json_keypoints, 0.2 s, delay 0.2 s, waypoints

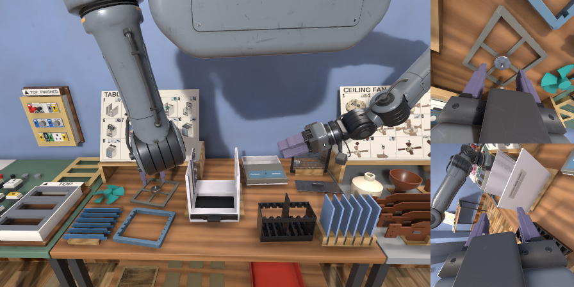R 189 -167 261, 30 85 -43, 47 -53 -71, 56. L 401 261 71, 17 1 -99, -9 100 0, 59. Base. Camera -417 140 608, 89 -14 -44, -17 -99 -3
{"right": {"points": [153.3, -269.1, 312.9, 171.1, -147.0, 287.8, 206.6, -186.9, 233.8]}, "left": {"points": [380.6, 259.3, 189.0, 397.4, 300.5, 70.7, 404.5, 221.6, 70.7]}, "base": [0.0, 0.0, 0.000]}

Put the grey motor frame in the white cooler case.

{"right": {"points": [153.5, -269.6, 313.1, 171.3, -147.5, 288.0, 206.8, -187.4, 234.0]}, "left": {"points": [384.8, 258.2, 153.8, 402.6, 299.6, 35.8, 409.2, 220.8, 35.7]}, "base": [0.1, 0.2, -0.001]}
